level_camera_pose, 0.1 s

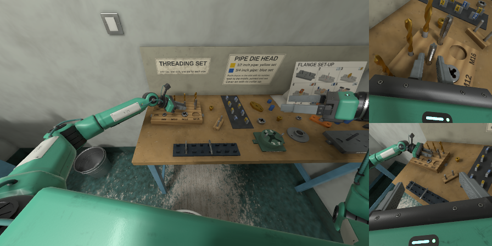R 333 243 311, -68 41 60, 72 22 66, 110. L -8 489 588, 81 49 31, 36 -1 -93, 24. Base. Head 9 47. Camera 1413, 0 74 68, 100 0 0
R583561328432541560572522566110 L498622397581549531536499407024 B500500500 E500500

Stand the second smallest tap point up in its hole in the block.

R583561327432541560572522566110 L494617390577557531541493409024
